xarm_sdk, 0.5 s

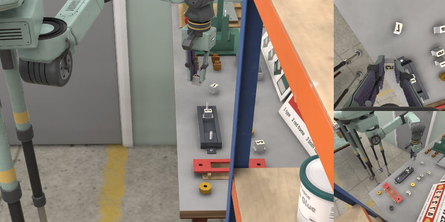R 642 71 879, 0 1 -100, 83 -56 -1, 20. Camera 421 -1228 1601, 8 84 -54, 99 -10 -1
arm.set_servo_cartesian([642.4, 70.9, 879.5, -179.6, -0.3, 55.7])
arm.set_gripper_position(141)

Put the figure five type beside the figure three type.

arm.set_servo_cartesian([654.0, -44.7, 867.5, -179.5, -0.1, 81.9])
arm.set_gripper_position(73)
